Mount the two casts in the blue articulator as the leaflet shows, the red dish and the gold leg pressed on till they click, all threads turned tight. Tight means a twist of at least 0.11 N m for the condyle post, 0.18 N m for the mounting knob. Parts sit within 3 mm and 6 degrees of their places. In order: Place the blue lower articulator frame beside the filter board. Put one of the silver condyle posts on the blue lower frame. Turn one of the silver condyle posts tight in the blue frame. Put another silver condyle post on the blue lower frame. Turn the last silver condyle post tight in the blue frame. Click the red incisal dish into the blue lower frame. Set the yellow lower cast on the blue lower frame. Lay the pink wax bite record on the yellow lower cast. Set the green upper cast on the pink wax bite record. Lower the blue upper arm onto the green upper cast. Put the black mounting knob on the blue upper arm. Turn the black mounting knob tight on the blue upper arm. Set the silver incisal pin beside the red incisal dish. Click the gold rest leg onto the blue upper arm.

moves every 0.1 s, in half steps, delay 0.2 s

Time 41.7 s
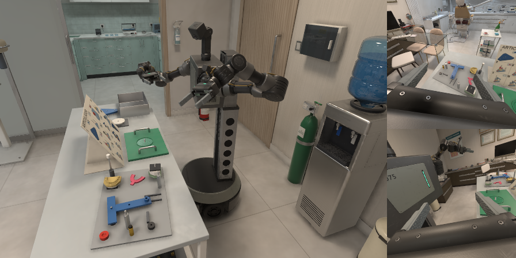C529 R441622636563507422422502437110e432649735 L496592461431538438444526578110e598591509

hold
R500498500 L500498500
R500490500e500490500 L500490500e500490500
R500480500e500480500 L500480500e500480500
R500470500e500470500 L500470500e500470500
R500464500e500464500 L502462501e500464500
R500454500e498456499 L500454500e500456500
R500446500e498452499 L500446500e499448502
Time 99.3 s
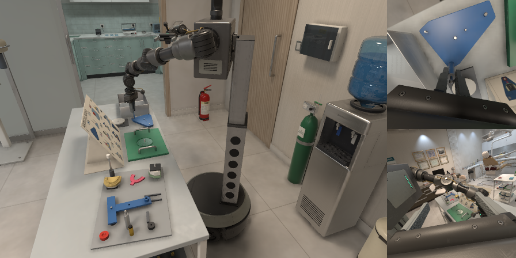C529 R451559662480508402402502520110e525580735 L397669614500600500467500406016e441572577

L500504500500612500500e498496500
L500504500500610500500e504504502
L500504500500612500500e502504502
L500504500500612500500e502502500
L502504500500612500500e502504500
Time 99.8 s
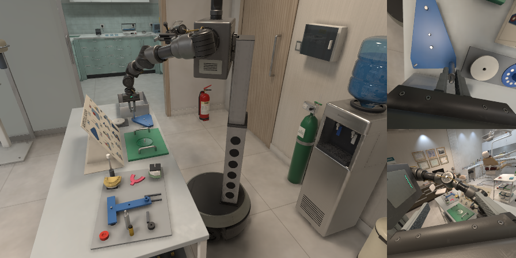C529 R450559662480508402402502520110e525579735 L397669614500600500403500475016e438569576

L502504500500612500500e504504500
L502504500500612500500e504504500
L502504500500612500500e502502502
L502504500500612500500e502502500
L502504500500612500500e500500498
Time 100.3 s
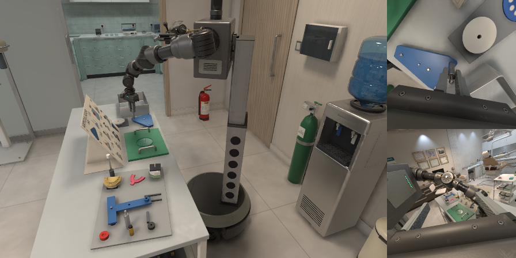C529 R450559662480508402402502520110e525579735 L396669614500600500419500559016e438569576

L504504500500612500500e500500498
L502504498500612500500e500502496
L502504498500612500500e500502496
L502504496500612500500e500504496
L502504496500612500500e498502496
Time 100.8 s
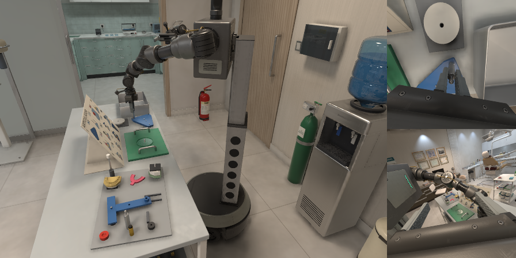C529 R450559662480508402402502520110e525579735 L396669614500600500504500600016e438569576

L502504496500612500500e500504498
L502504496500610500500e500502498
L502504496500612500500e498502498
L502504496500612500500e498502498
L502504496500610500500e498502498
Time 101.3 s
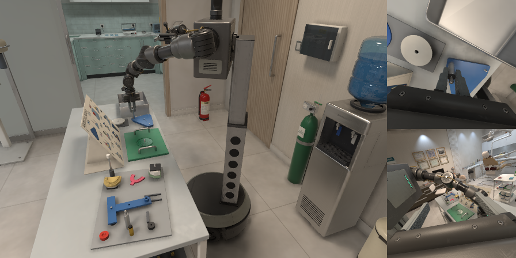C529 R450559662480507402402502520110e525579735 L396669614500600500590500544016e438569576

L500504496500610500500e500502498
L500504496500614500500e500502498
L500504496500614500500
L500504498500590500500
L500504498500546500500
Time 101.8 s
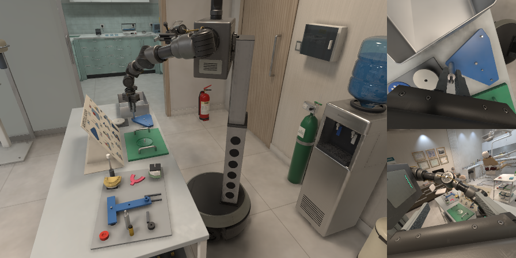C529 R450559662480507402402502520110e525579735 L397669614500600500587500450016e438569576

hold
hold
L500504498500500500511
hold
hold
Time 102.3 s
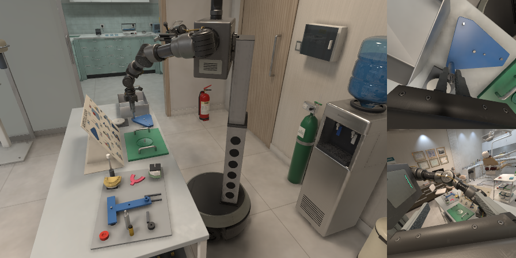C529 R450559662480508402402502520110e525579735 L397669614500600500560500420016e437567575

hold
hold
L500498500
L500496500500492500500
L500496500500456500500
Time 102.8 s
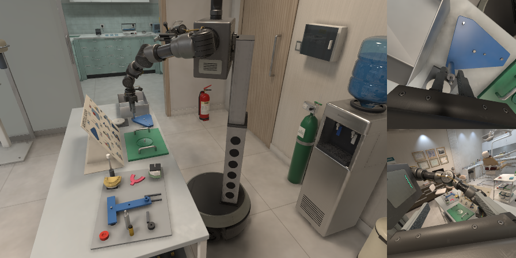C529 R450559662480508402402502520110e525579735 L397669614500600500560500420027e437567575

L500498500500416500500
L500500498500394500500
L500500498500390500500
L500500498500390500500
L502502500500390498500e517518514
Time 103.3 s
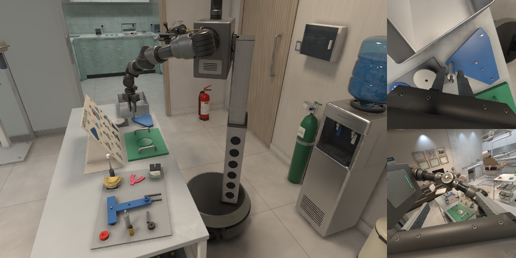C529 R450559662480508402402502520110e525579735 L397669614500600500594500466027e438569576

L502502500500390500500e507508507
L500500500498390500500e504500502
L500498498500390500500e502502502
L500498498500388500500e498498498
L500500498500390500500e496498498
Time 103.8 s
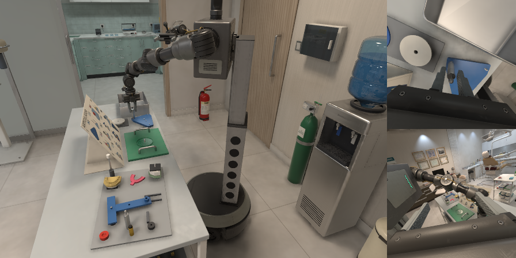C529 R450559662480508402402502520110e525579735 L397669614500600500586500551027e441573578

L498500500500390500500e500500502
L500500500500390500500e502502502
L500500500500390500500e498498500
L500500500500390500500e498498500
L500500500500388500500e502500500
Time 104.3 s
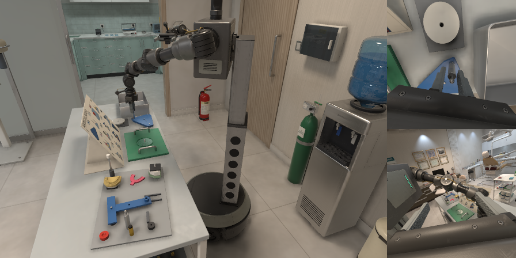C529 R450559662480508402402502520110e525579735 L397669614500600500505500600027e442573578

L500500498500388500500e500500500
L500500498500390500500e500500500
L500500498500388500500e500500502
L502498500500390498500e500500502
L502498500500390498500e498498500
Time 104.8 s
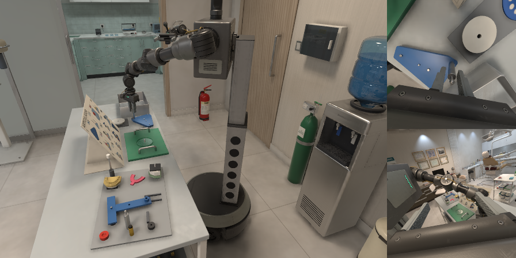C529 R450559662480508402402502520110e525579735 L397669614500600500420500560027e441573578

L500500500500390500500e498498500
L500500498500388500500e502502500
L500500498500388500500e500500500
L500500500500390500500e500500500
L500500500500390500500e500500502
